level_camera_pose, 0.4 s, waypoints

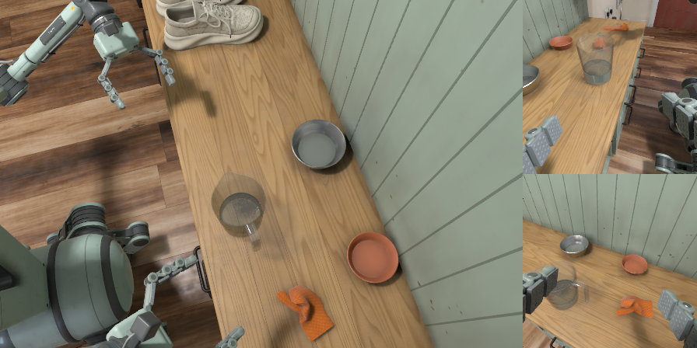R -71 669 75, 66 49 56, 57 14 -81, 116. L -257 808 525, 49 46 -74, -77 -18 -62, 116. Camera 1007, 0 92 38, 100 0 0
R482667269566549556557514419116 L436702381549546426423482438116

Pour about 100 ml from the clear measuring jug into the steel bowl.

R486684281568556547551510414074
